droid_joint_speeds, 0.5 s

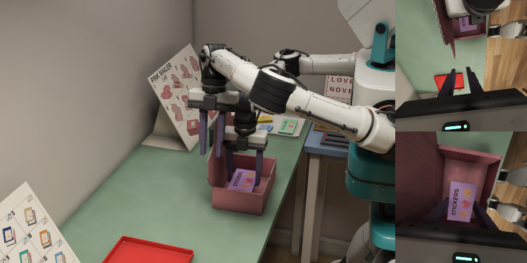R joints 84 12 -92 90 -96 87 -11, 435 2 63, 0 -1 -100, -100 2 0, 75. L joints 117 23 -108 84 109 -96 -36, 496 164 236, -1 21 -98, -100 3 2, 33. Torso joints 352. Base. Camera 155 1489 969, 25 -86 -44, -96 -27 -1

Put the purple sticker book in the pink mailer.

[-0.13, -0.02, -0.10, -0.06, -0.13, -0.14, -0.01, 0.35, 0.00, 0.00, 0.00, 0.00, 0.00, 0.00, 0.00, 0.74, 0.000, 0.000, 0.000, 0.000]
